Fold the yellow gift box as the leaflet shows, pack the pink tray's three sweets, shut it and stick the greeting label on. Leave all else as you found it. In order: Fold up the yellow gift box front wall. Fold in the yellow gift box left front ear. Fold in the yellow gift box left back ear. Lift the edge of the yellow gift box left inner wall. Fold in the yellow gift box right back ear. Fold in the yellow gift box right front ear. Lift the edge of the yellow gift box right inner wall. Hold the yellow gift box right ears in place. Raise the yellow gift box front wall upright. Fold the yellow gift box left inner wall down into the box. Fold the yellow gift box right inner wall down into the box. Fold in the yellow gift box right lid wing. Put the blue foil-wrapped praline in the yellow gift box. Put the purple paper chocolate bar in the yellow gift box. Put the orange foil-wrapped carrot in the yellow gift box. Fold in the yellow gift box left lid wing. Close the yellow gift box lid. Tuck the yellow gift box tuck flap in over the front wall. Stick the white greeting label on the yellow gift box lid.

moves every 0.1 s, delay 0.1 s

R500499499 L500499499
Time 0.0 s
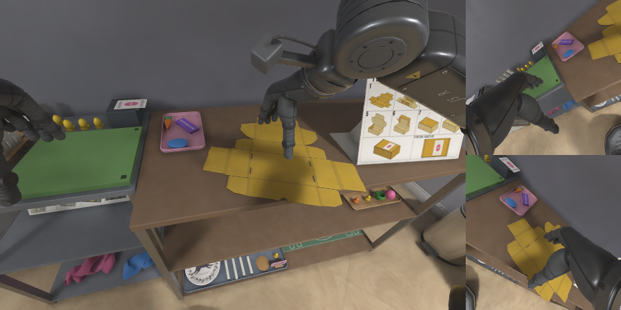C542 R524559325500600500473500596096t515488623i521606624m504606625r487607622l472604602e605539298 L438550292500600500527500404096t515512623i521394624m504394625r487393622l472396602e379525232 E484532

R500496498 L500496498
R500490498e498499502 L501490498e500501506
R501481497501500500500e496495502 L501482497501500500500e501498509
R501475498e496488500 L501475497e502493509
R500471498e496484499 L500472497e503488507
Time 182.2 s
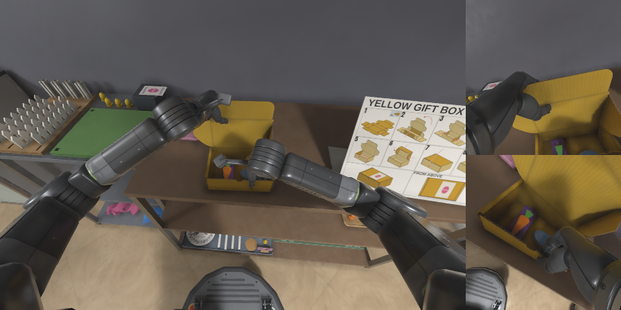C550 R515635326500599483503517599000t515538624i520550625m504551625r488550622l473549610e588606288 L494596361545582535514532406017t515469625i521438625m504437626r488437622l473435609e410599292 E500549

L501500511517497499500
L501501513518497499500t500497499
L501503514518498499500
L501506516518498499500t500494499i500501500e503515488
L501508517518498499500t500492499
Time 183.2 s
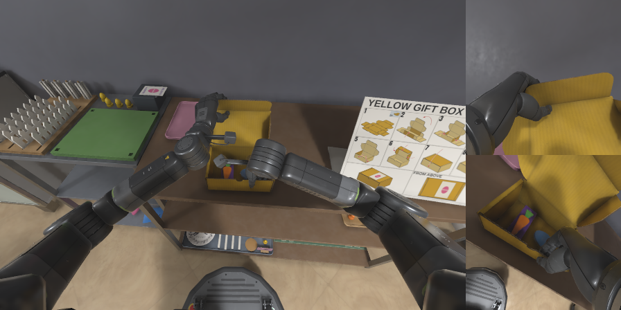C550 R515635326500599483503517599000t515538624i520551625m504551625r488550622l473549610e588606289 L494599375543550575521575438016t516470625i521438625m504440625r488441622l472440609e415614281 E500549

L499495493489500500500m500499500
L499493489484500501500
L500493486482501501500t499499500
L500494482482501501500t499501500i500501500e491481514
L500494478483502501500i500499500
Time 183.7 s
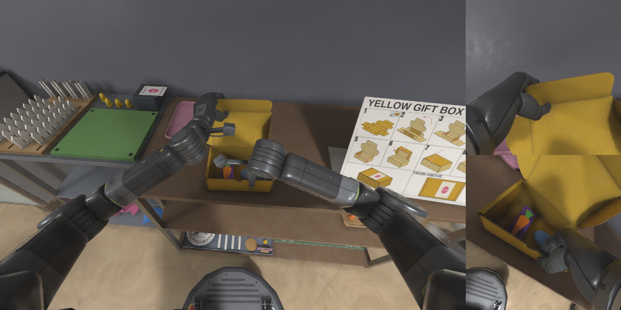C550 R515635326500599483503517599000t515538624i520551625m504551625r487550621l473549610e588606288 L494597371544563565520563425013t516466624i521438625m504439625r488443622l473440609e412609285 E500549

L500496470489502501500i500501500m500501500r500501500l500502500
L499498463494502501500m500499500r500494500l500496500
L499500470t500501500i500500501m500498500l500497500
L500499486i500499500r500495500l501496500
Ll500497499
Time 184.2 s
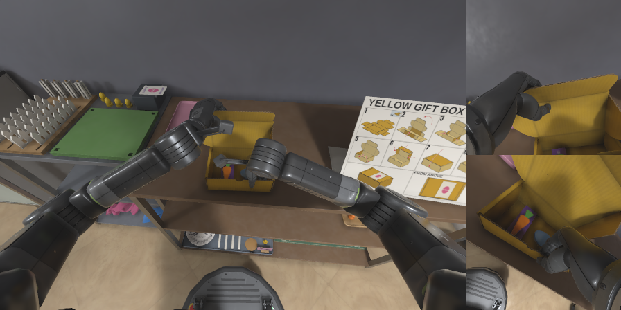C550 R515635326500599483503517599000t515538624i520550625m504551625r487550621l473549610e588606288 L493596356544573552517550415015t515468624i521438625m504439625r488439622l472437610e408606285 E500549

Ll500497499
hold
hold
Ll500501500
L500500501
Ll500502501
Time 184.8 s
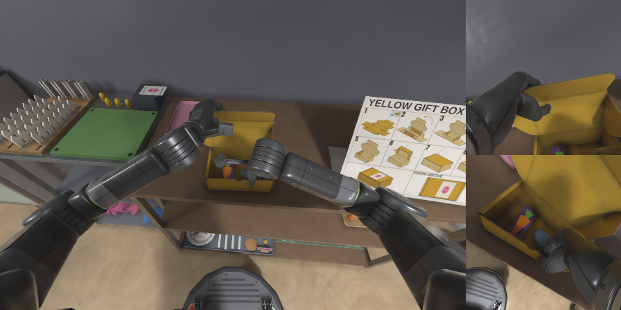C550 R515635326500599483503517599000t515538624i520550625m504551625r487550621l473549610e588606288 L494596355544573552517550415016t515468624i521437625m504437625r488437622l472433609e408606285 E500549

hold
hold
Rt504525489m500497499r501496498 L478496503t500506500i500494500m500494500r500495500l500496500e479491492
L457492506500501500500t500512500i500489500m500489500r500490500l498489500e460482484
L451490509500505502500t500516500i500484500m500484500r500483500l500484499e453474482
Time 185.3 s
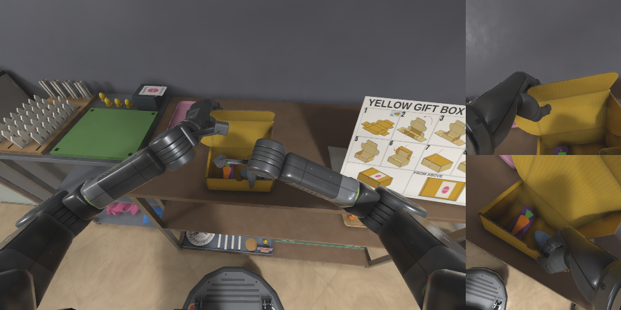C550 R515635326500599483503517599000t515538624i520550625m504551625r487550621l473549610e587606288 L488596356544574552517550415022t515471624i521434625m504434625r488434622l472432610e406605284 E500549

L464492509499510505500t500518500i500483500m500483500l500484500e461471487
L480494510498514507500t500518500i500482500m500483500r500483500l501483498
L492497509497516509500t500518500i500483500m500483500r500483500l500484497
L498499509497518509500i500488500m500488500r500486500
L500499508497518509500t500507500
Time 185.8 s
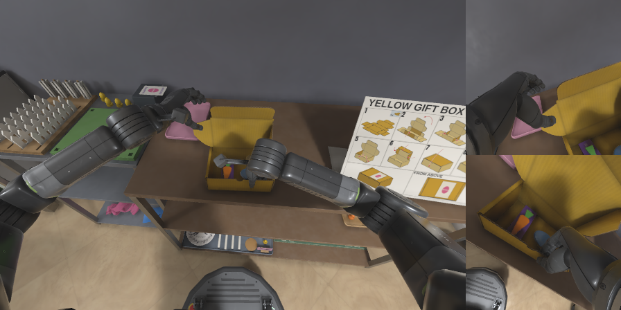C550 R515635326500599483503517599000t515538624i520551625m504551625r487550621l473549610e588606288 L476593360545580540494548412076t515498624i521407625m504408625r488408622l472405607e389591279 E500549

L501499508497518509500
L502499508497518510500
L503499508497518509500
L503499508497518509500
L503499507497518509500
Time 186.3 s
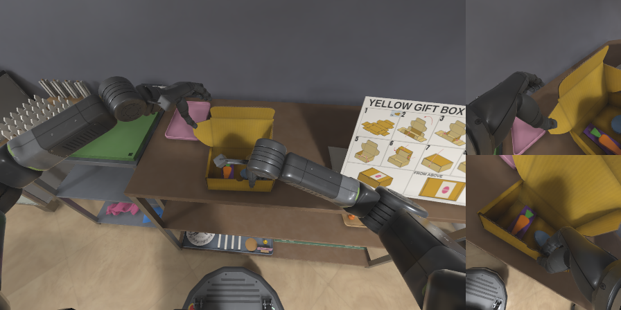C550 R515635326500599483503517599000t515538624i520550625m504551625r487550621l473549610e588606288 L476593364542588522460540417084t515503624i521404625m504404625r488404622l472404607e387579284 E500549

L503499507498518510500
L504500507498518509500
L504500507497518509500
L504500507497519509500
Ri500491496 L504499507498519510500
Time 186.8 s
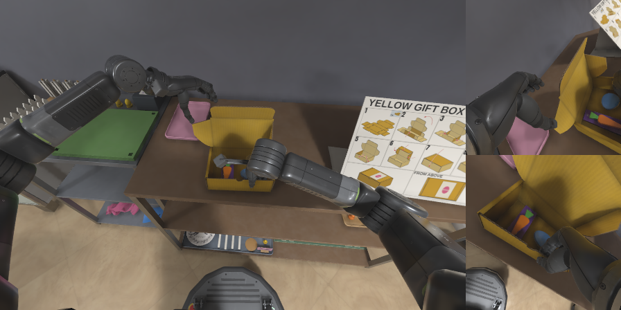C550 R515635326500599483503517599000t515538624i520550625m504551625r487550621l473549610e588606288 L477594367532595506431527433084t515503624i521404625m504404625r488404622l472404607e393573292 E500549

L504501507498518510500
L505502507498518510500
L505504507497518509500
L506507506497517509500
L508520504498514508500
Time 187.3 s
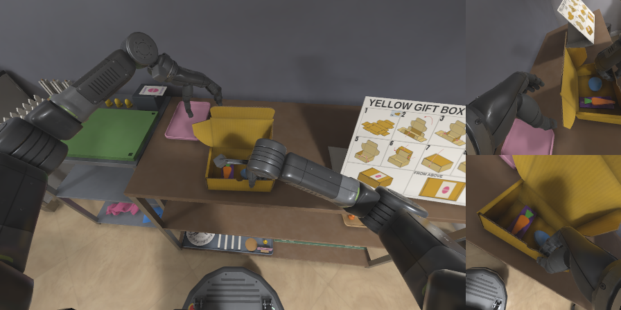C550 R515635326500599483503517598000t515538624i521551625m504551625r487550621l473549610e588606288 L478595370516599494410512457084t515503624i521404625m504404625r488403622l472404607e405569302 E500549

L511531502499510506500
L508525500499506503500
L504510500500502501500
hold
hold
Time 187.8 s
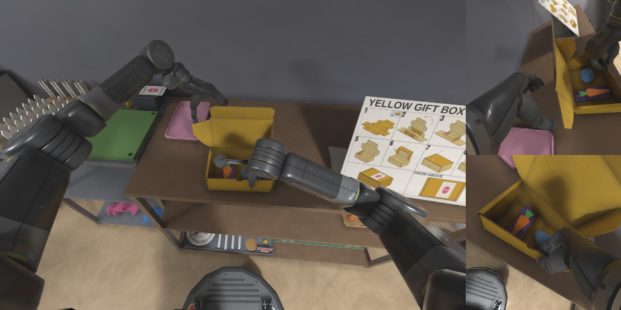C550 R515635326500599483503517598000t515538624i521551625m504551625r487550621l473549610e588606288 L481605371508599490405505469084t515503624i521404625m504404625r488403622l472404607e415571306 E500549

hold
L505509497499501500500e501501500
L509517495
L509516496499501500500
hold
hold
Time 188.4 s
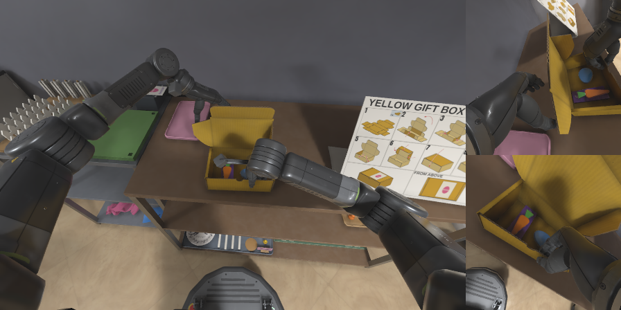C550 R515635326500599483503517598000t515538624i521551625m504551625r487550621l473549610e588606288 L484610369508599489405504470084t515503624i521404625m504404625r488403622l472404607e415572306 E500549

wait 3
L499499499
Rt505525489i500492497m500497499r501495498
hold
hold
L496499490498496499500t500496500i500503500m500503500r500501500l500503501
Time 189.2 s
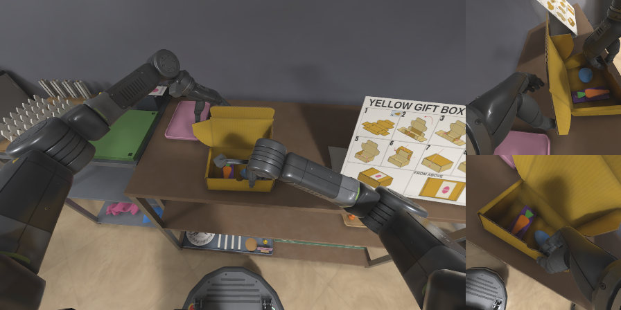C550 R515635326500599483503517598000t516538624i521551625m504551625r488550621l473549610e588606288 L484610369508599489405505470084t515503624i521404625m504404625r488403622l472404607e415572306 E500549

L492498480495492498500t500494500i500505500m500505500r500504500l500505502
L491498474494489496500t500494500i500505500m500505500l500506502
L494499474494488494500t500494500i500505500m500505500r500504500l500505501
L498500478493487493500t501494500i500505500m500505500r500504500l500503500
L501500483491488492500t502495500i500505500m500505500l499500499
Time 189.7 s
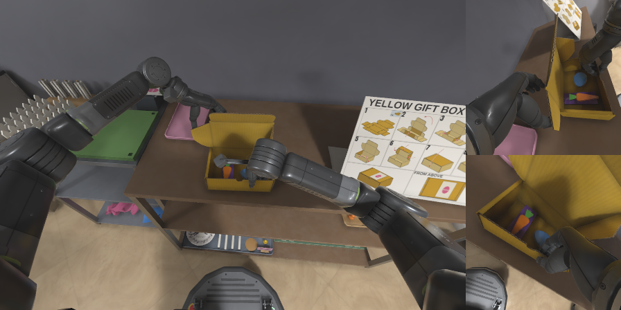C550 R515635326500599483503517598000t516538624i522551625m504551625r488550621l473549610e588606288 L481609361515598484410507457071t513496624i521409625m504409625r488407622l473414610e405575300 E500549

L503499489491491493500t504495500i500505500m500505500r500504500l499498499
L504499494491493494500t504494501i500505500m500505500r500504500l499497498
L505498497491494495500t504494501i500505500m500505500r500504500l499497498
L504498499491494495500i500505500m500505500r500504500l499492498
L504498499491495494500t504496500i500505500m500505500r500504500
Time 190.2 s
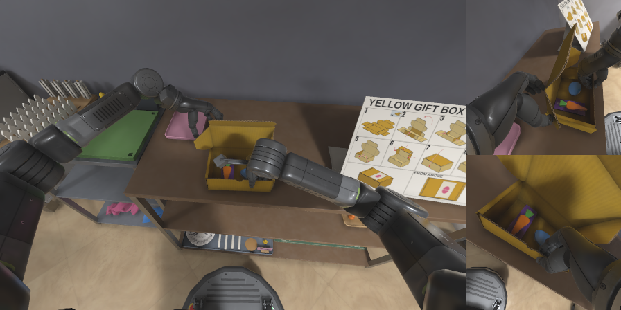C550 R516635326500599483503517598000t516538624i522551625m504551625r488550621l473549610e588606288 L482609355528592474419509443058t511490624i521417625m504417625r488414622l474418611e401578296 E500549

L505498500490495494500i500505500m500505500r500505500
L505498501490495494500t504496500i500505500m500505500r500505500
L505497501490495494500t504495500i500505500m500505500r500505500
L505498501491495494500i500505500m500505500r500505500
L505498502491495495500t504495500i500505500m500505500r500505500
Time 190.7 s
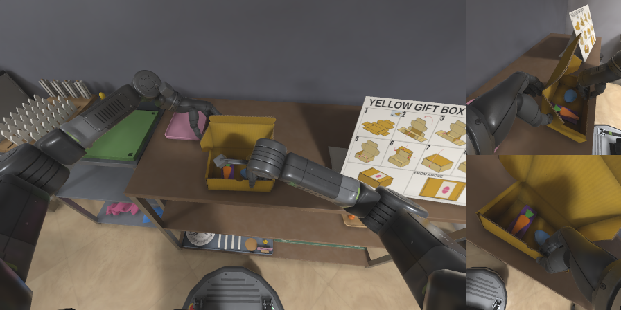C550 R516635326500599483503517598000t516538624i522551625m504551625r488550621l473549610e588606288 L484608355540584462425506434048t511488624i521425625m504425625r488421622l473410609e402581296 E500549

L505498502492495495500i500501500m500505500r500506500e502501501
L504498502492494494500t503495500i500499500m500505500r500506500e501501500
L504498502492493493500t503499500m500505500r500506499
L504498502491491492500m500505500r500506500
L504498502491490492500m500505500r500506500
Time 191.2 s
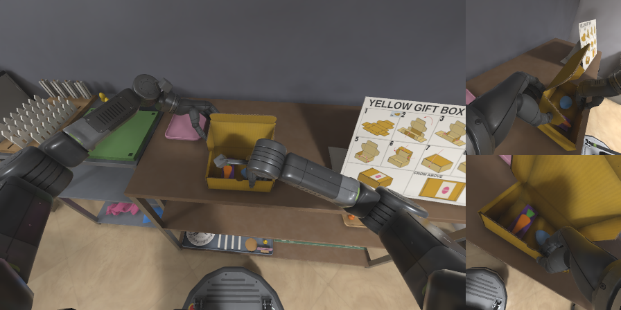C550 R516636326500599483503517598000t516538624i522551625m504551625r488550621l473549610e588606288 L486608356552573455432503427041t512486624i521427626m504433625r488429622l473410609e402583296 E500549

L503498502492490491500m500505500r500505500
L503498503493490491500m500505500r500506500
L503499502493491491500m500505500r500506500
L504498502494492492500t504491500i500504499m500501499r500502500
Rt504526489r501495497 L503499501496493492500t504489499
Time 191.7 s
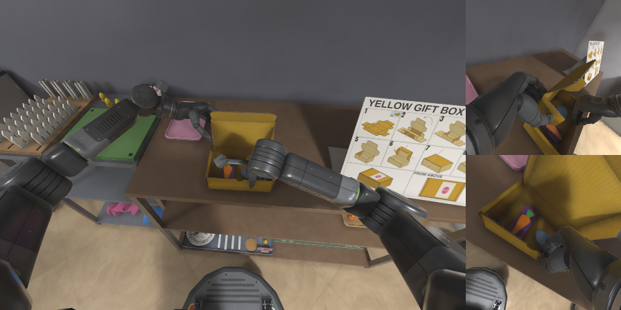C550 R516636326500599483503517598000t516538624i522551625m504551625r488550621l473549610e588606288 L488607357569558456445502416040t512488624i521427626m504440625r488438622l472410609e401587292 E500549

L503499501497493492500t503489499i500505499
L502500501497493492500t502493500m500503500r500501500
L502498501497493492500i500502500m500504499
L502498501497493492500i500502500m500505499r500502500
L502499502498494493500t502495499i500502500r500502500
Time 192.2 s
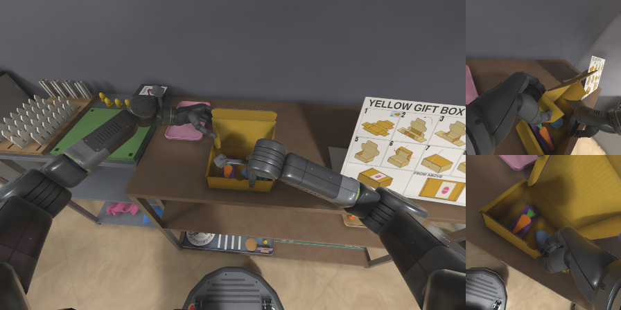C550 R516636326500599483503517599000t516538624i522551625m504551625r488549621l473549610e588606288 L489607358581545462456503410030t513482624i521432624m504440625r488439622l472410609e399592288 E500549

Rt504525488r501496498 L502499502498495493500t502494499i500502500m500504499r500502500
L502499501498496493500i500502500m500503500r500502500
L501499501498496493500t501495500
L501499501499496494500t501495500m501503500r500502500
L500500501499497495500t501494500i500501500m501504499
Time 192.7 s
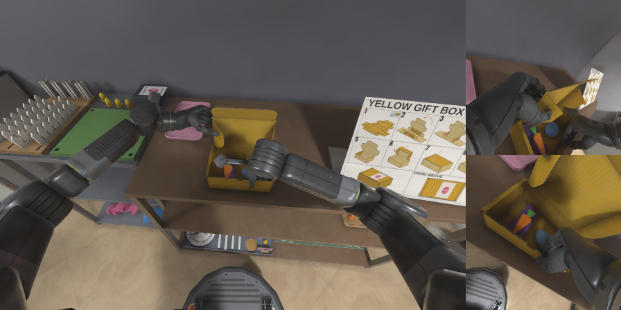C550 R516636326500599483503517599000t516539623i522551625m504551625r488550621l473549610e588606288 L489606360589533468464504407026t513480624i521435624m504443625r488442622l472410609e399597285 E500549

Li500502500r500502500
Lt501494499m500504499
Lt501493499i500503500m500505499r499502500
Lt501492499
Lt501491499i500503500m500506498r500502500
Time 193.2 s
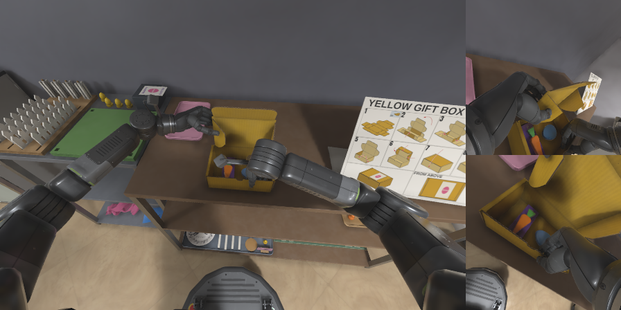C550 R516636326500599483503517599000t516539623i522552625m504551625r488550621l473549610e588606288 L489606360591529470467505406022t512478624i521438624m504444626r488444622l472410609e399599284 E500549

L501499499t501490498i500503499m500507497
Lt501489498i500504499m500508497r500502500
Lt501489498i500504499m501508497r500502500
Rt504525489i498490496r500497498 Lt501489498m501508497
Lt501489497i500503499m501509496r500502500
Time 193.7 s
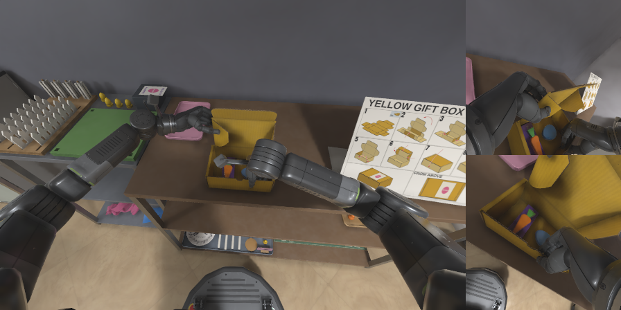C550 R515636326500599483503517599000t516539623i522552625m504551625r488550621l473549610e588606288 L489606360591529470467505406012t513472624i521443624m504446625r488447622l472410609e399599284 E500549

Lt500490497i500503499m500509496r500502500
Li500503500m500509497
Lt500489497i500503499m500509496l500501500
Lt501489497i500503499m501509496
Lt501487496i500504498m501510495r500502500
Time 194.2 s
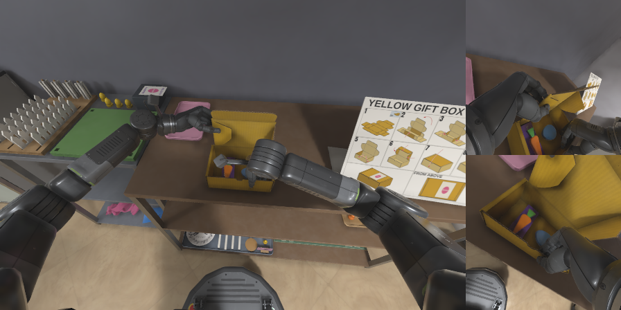C550 R515636326500599483503517599000t516539623i521552625m504552625r488550621l473549610e588606288 L489606360591529470467505406004t513467623i521447623m504450625r488449622l472410609e399599284 E500549

Lt501486496i499505499m501512495l500502500
Lt501485495m501512494
Lt501482494i499506498m502513493r501504498
Lt502480493i500507498m504515493r501504498l500502500
Lt502478492i500507497m504515492
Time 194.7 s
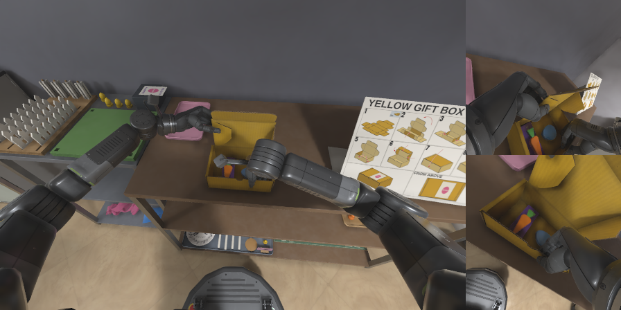C550 R515636326500599483503517599000t516539623i521552625m504552625r488550621l473549610e588606288 L489606360591529470467505406002t512467623i520450623m502451626r488451622l472413609e399599284 E500549

Lt502477491i500508497l500502500
Lt503475490r500502499l500502500
Lt503473489i500509496m502515491
Rt504524489m501495498r501497499
Rt502516494i500493497m500497499r500498499 Lt503471488l500502500
R500504498t500504499i500498500m500499500r500499500 L500500499i498510495r500503499
R500503498t500499500i500501500m500501500r500501500l500501500 L500501499t502470487m501516490l500502500
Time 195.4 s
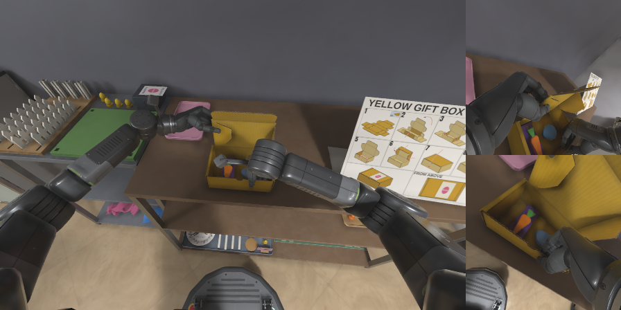C550 R515636326500599483503517599000t516538623i521552625m504552625r488550621l473549610e588606288 L489606360591529470467505406001t513467623i521451623m505451626r488452621l472418609e399599284 E500549

R500502497t500499500i500501500m500502500r500502500l500502500 L501502499
R500500497t500499500i500502500m500502500r500503500l500503500 L501502499t503470487i501511495l500502500
R501498498t500498500i500503500m500503500r500503500l500503500
R501497499t500493500i500509500m500509500r500509500l500507500
R501496500t500488500i500516499m500512499r500515500l499517500 Lt502470487r501503499l500502500
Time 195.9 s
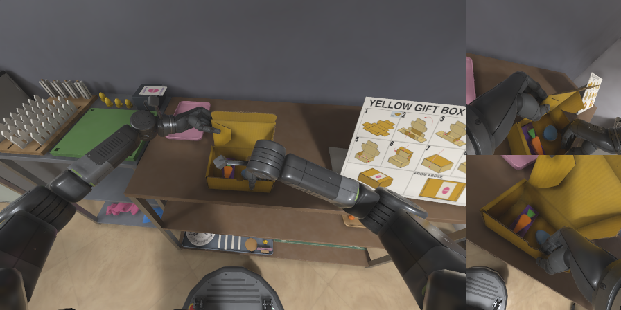C550 R515636325500598482503518598005t515535624i521555626m504555626r488554621l473553610e588606288 L489607360591529470467505406001t513467624i520451623m504451626r487453621l472420609e400599284 E500549

R500490500t500484500i500517499m500513499r500518501l499521500
R499472499501499500500t500482501i500517500m500514500r500519501l500520500
R497454498502498500500t500481500i500516500m500517500r500513501l499517500e498475521 L501500498500500500500m502517490l501502500
R492444497504495501500t500481500i500517500m500518501r500518500l500518499e500457530
R488444496506493501500t500486500i500514500m500517500r500515500l500515498e501446532
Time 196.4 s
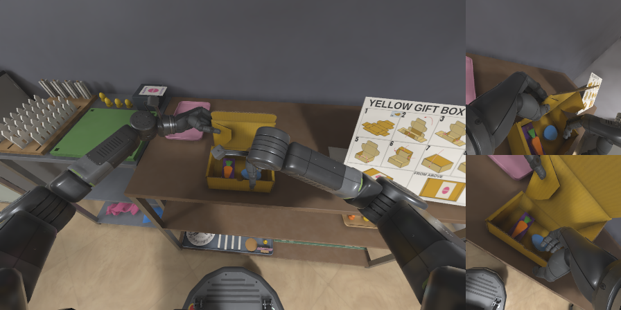C550 R514623325500599484501516599054t515511624i521581625m504578625r488579622l472582610e587602292 L489607360591529470467505406001t513467624i520451623m504452626r488453622l472423609e400599283 E500549

R486445495507492501500t500493500e500441529 Lt501469486l500502500
R485446495507491500500e498437525
R483447498507492500500e496434521
R481448502507493501500l500501500e493433515 Lm502517489l500502500
R478451510506495501500e487444511
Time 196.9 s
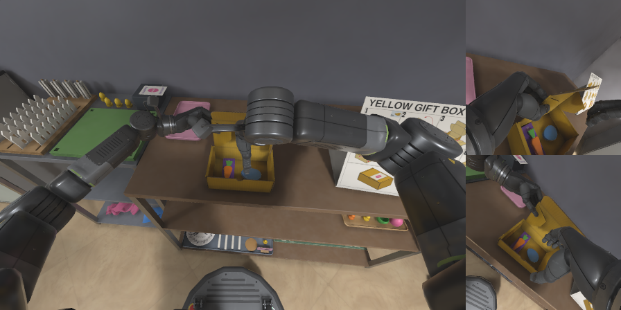C551 R507597324501600497487503599076t515501624i521592625m504592625r488592622l472594608e586572305 L489607360591529470467505406000t513467624i520451623m503452626r488453622l473425609e399599283 E500549

R476454518504496501500
R473460526503498501500 Lt500470486l500502500
R474469532503500501500
R477486540504500501500
R483501540505500501500 Lr500502499l500502500
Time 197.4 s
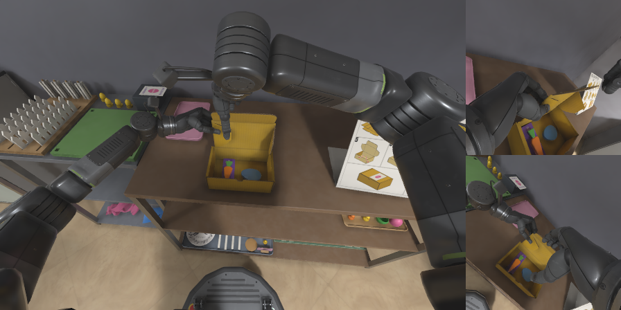C550 R494578337500600503483497599077t515501624i521592625m504592625r488592622l473593608e576553310 L489607360591529470467505406000t513467623i520451623m504452626r488453622l472428609e400600283 E500549

R492506526
R498503509
Lt499470487l500502500
hold
hold
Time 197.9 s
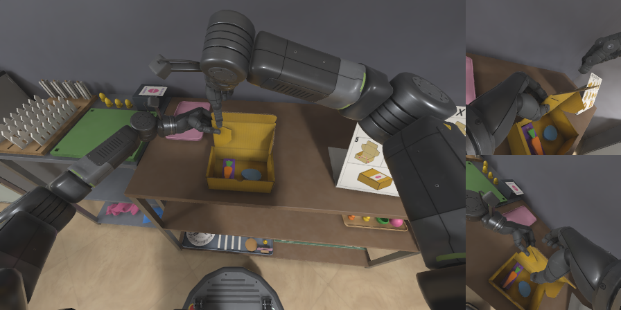C550 R490579346499600507483493598077t515501624i521592625m504592625r488592622l473593608e571554311 L489607360591529470467505406001t512467624i520451623m504452626r487453622l472430609e400599283 E500549

Ll500502500
hold
R502499499
Lm502518488l501502500
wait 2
R502512494500502500500
R502523488501504500500e503510500 Lt498470487l500502500
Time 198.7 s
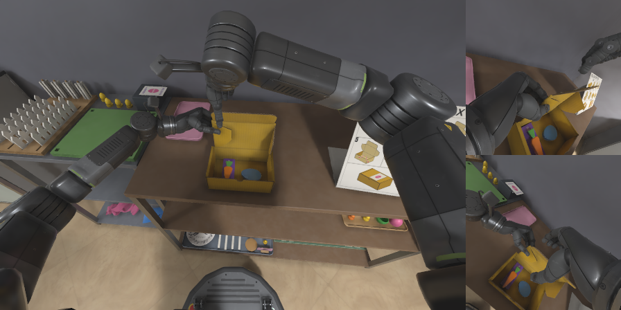C550 R490579346499600507483493598077t515501624i521592625m504592625r488592622l473593608e572554311 L489607360591529470467505406000t512467624i520451623m504452626r487453622l472433609e400599283 E500549

R502525480503503500500
R500516476504501501500
R500515476505500501500 Ll501502500
R499520479506500501500i500498500
R500525485506500500500i500496500
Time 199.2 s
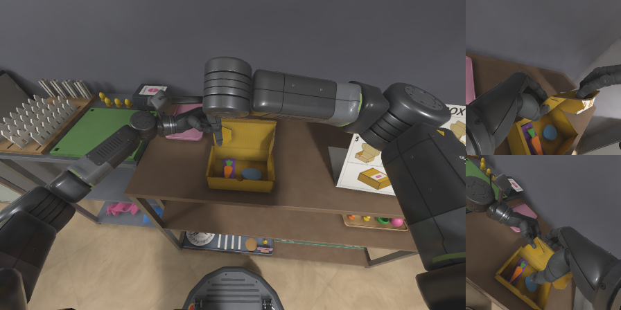C550 R490589338498599512487488598078t515501624i521595625m504593625r488592622l473593608e573559311 L489607359591529470467505406001t512468624i520452622m504452626r487453622l472435609e399599283 E500549

R501528491506499501500m501499500 Lt499469486l500502499
R502530498507497501500i500496501
R504530502509495501500m501498501e512515496 L501500501501500500500
R503524498508495501500i500500501 L501500496506500500500
R502519491507496501500i500501500 L500500490511500499500e495507490
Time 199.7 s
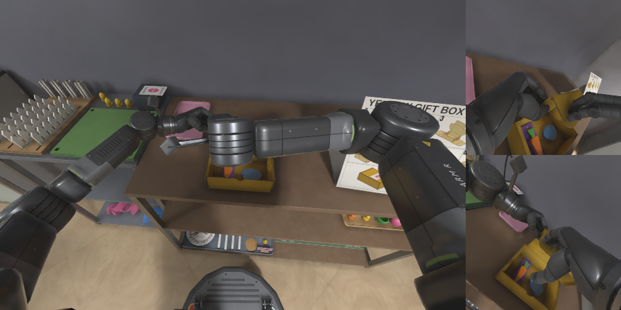C550 R491601335496596526484474595077t515501624i521591626m504594625r488592622l473593608e575566310 L489607360591529470467506406000t512468624i520452622m504452626r487453622l472437609e400599284 E500549

R501515487506497501500m501497501 L500500486515500499500
R501516486505497501500 L500500485516500499500
R501516487505498501500 L500500486516500499500
R501517488505498501500r500501500 L500501486516500498500
R501518489505498502500 L500501487516500498500
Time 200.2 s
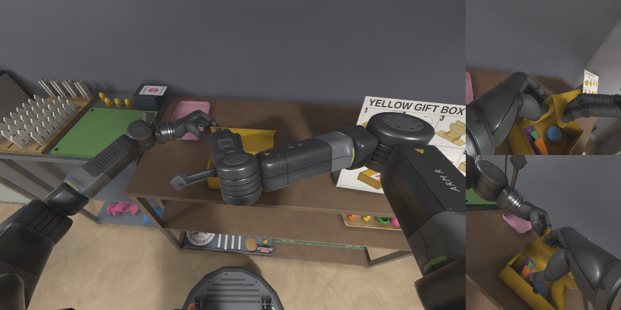C550 R491608330492592538480461590076t515501624i521592626m505591625r488592622l473593608e576571309 L489607355591534478467528410000t511468624i520452623m504452626r487453622l472437609e398605277 E500549

R502519490504497502500 L500502487516500499500t496476491i500506497m502516489r501500500
R502520491504497501500m499501500 L500503487516500499500t497478491
R502520493504497501500 L500503487515501499500t498474489i500508496
R502520493505498502500e501511496 L500504487515501498500t500471487i500509495m502517488r500502499
R502520493505498502500 L501505487516501498500t501469487i500510495m502518488
